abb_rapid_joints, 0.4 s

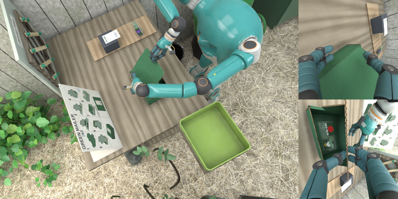R joints 150 54 -94 118 -96 80 -82, 501 -36 254, 67 -3 -75, 75 -1 67, 0, tips 0 -9 143, 12 4 145, -12 4 145. L joints 111 32 -72 43 -52 69 -87, 656 -60 120, -2 -70 -71, -43 -64 64, 71, tips 0 45 146, 12 -43 147, -12 -43 147. Torso joints 412. Base. Camera 789 568 1254, -12 -38 -92, -84 53 -11
T_ROB_R: MoveAbsJ [149.6,53.8,-93.7,118.3,-96.5,80.1,-81.9], vmax, fine, tool0;
T_ROB_R: g_MoveTo 0.0;
T_ROB_R: Set_thumb [0.0,-9.4,143.5];
T_ROB_R: Set_index [11.5,4.5,145.3];
T_ROB_R: Set_middle [-11.5,3.9,144.9];
T_ROB_L: MoveAbsJ [110.7,32.0,-72.1,43.4,-51.5,68.7,-87.5], vmax, fine, tool0;
T_ROB_L: g_MoveTo 70.8;
T_ROB_L: Set_thumb [0.0,44.7,145.7];
T_ROB_L: Set_index [11.5,-43.2,146.9];
T_ROB_L: Set_middle [-11.5,-43.2,146.7];
Set_torso [412.3];
Set_base [0.0,0.0,0.0];

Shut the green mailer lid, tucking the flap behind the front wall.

T_ROB_R: MoveAbsJ [150.3,53.3,-94.8,121.9,-101.4,80.9,-76.8], vmax, fine, tool0;
T_ROB_R: Set_thumb [0.0,17.6,127.4];
T_ROB_R: Set_index [11.5,-18.5,131.3];
T_ROB_R: Set_middle [-11.5,-17.0,133.0];
T_ROB_L: MoveAbsJ [111.2,34.5,-74.9,48.9,-49.4,65.8,-87.3], vmax, fine, tool0;
T_ROB_L: g_MoveTo 70.9;
T_ROB_L: Set_thumb [0.0,44.9,145.7];
T_ROB_L: Set_index [11.5,-43.3,146.9];
T_ROB_L: Set_middle [-11.5,-43.5,146.7];
Set_base [0.0,-0.1,0.0];
